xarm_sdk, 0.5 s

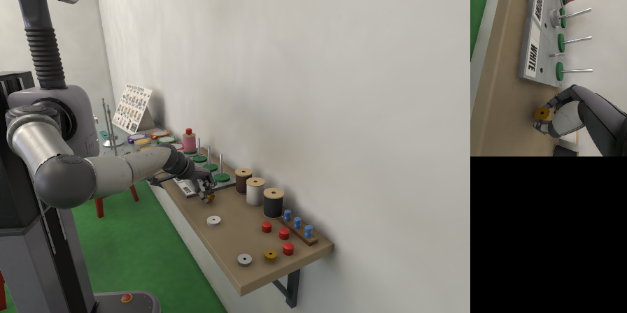R 467 -71 21, 45 -23 -87, 46 89 0, 12, tips 13 21 105, 13 54 106, 5 36 59, -8 34 52. Base. Camera 491 -835 462, 7 92 -38, 100 -7 -1
arm.set_servo_cartesian([467.0, -71.5, 20.6, -179.9, 30.1, 153.0])
arm.set_gripper_position(126)
arm.move_thumb(13.1, 20.7, 104.5)
arm.move_index(12.9, 54.3, 105.5)
arm.move_middle(5.4, 36.2, 58.9)
arm.move_ring(-8.3, 33.7, 52.0)
base.move(0.0, 0.0, 0.0)

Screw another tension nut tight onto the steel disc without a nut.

arm.set_servo_cartesian([469.1, -73.1, 28.5, -179.8, 2.1, 152.6])
arm.set_gripper_position(0)
arm.move_thumb(14.0, 33.3, 101.6)
arm.move_index(14.9, 42.2, 102.4)
arm.move_middle(5.4, 36.3, 54.7)
arm.move_ring(-8.2, 33.7, 49.1)
base.move(-0.2, 0.0, 0.0)
